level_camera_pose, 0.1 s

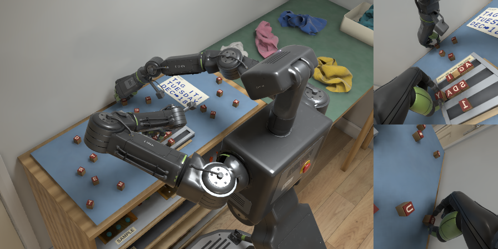R -187 1160 1216, -22 90 38, -86 0 -51, 11, tips 15 28 124, 15 64 125, 7 44 74, -10 40 66, -21 39 60. L -49 1130 994, -1 100 2, 72 2 -70, 7, tips 15 -30 124, 16 -60 126, 6 -45 62, -10 -43 56, -22 -42 51. Base. Camera 1203, 4 73 68, 100 -6 0
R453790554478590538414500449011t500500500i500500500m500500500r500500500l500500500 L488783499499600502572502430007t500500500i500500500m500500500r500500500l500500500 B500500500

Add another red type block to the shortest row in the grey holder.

R453791554478590538414500449007t500503500i500497500 L489784499499600502572502430000t502486496i502514495m500501501l501501500
